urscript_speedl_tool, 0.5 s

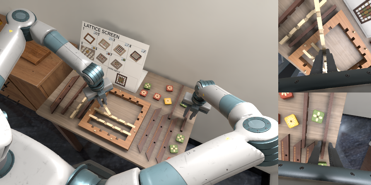R 312 882 428, 0 100 0, 91 0 -42, 25. L -143 852 474, 5 100 3, 84 -6 54, 11. Base. Camera 940, 5 84 54, 100 -5 0

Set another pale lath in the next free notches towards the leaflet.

speedl(in_tool([0.000, 0.000, 0.000, 0.00, 0.00, 0.00]), a=5) # right
rq_move(206) # right
speedl(in_tool([-0.150, 0.108, 0.057, -0.07, 0.07, -0.82]), a=5) # left
rq_move(255) # left
set_base([0.000, 0.000, 0.000])
